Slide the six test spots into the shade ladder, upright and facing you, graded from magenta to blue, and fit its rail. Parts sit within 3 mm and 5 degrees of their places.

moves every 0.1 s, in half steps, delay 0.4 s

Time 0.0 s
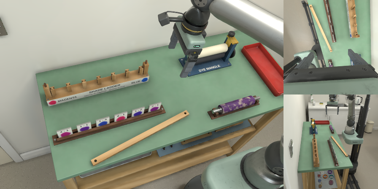C556 R545652381490599494478504597110e626611336

hold
B500505500
B500517500
B499533500
B499545499
B500551499
B499550499
B499542500
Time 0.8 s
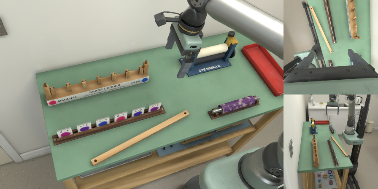C556 R539652378490599494478504597110e619611334

B500529500
B500513500
hold
hold
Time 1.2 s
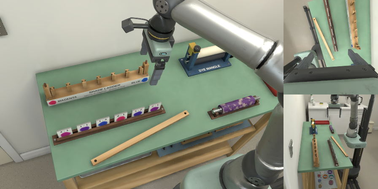C556 R518652370491599494478503597110e599611326

hold
hold
hold
R498516501499498503500
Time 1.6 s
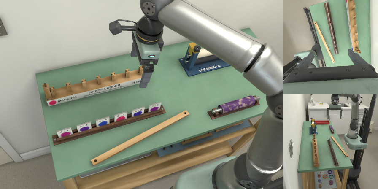C556 R516652370490599494478503597110e596611325

R494538502497498507500
R491566504496496512500
R490588507497494517477
R493600507496492519500
R494602509495492521460
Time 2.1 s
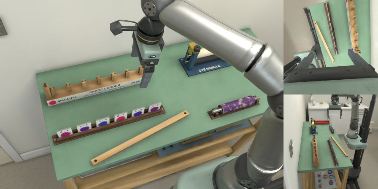C556 R515655370489599494477504597110e597611325

R496602512496492522472
R496602512497492521473
R488596508498494518500
R479590502497494517494
